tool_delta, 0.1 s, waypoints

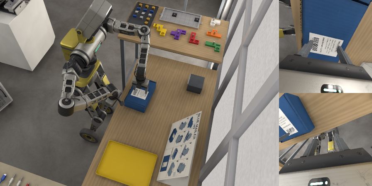R -124 1417 898, 6 98 16, -52 17 -84, 60. L 46 1478 1053, 1 100 -1, 93 -2 -37, 80. Base. Camera 1579, 2 82 57, 100 -3 0

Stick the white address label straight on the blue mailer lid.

R500500500500500501501 L507500512502500500500
